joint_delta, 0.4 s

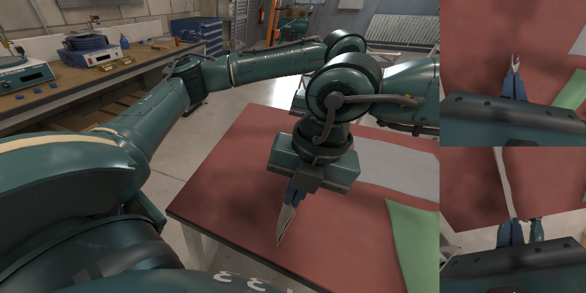R joints 116 0 -97 99 -66 80 -103, 322 91 135, 1 0 -100, 31 -95 0, 2. L joints 93 31 -79 86 92 -103 73, 506 146 135, 0 1 -100, 30 -95 -1, 2. Torso joints 282. Base. Head 43 40. Camera 91 58 420, 56 52 -64, 68 -73 0

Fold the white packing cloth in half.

R494509493509493494499501 L495491497494494506502501 B500500500 E500500
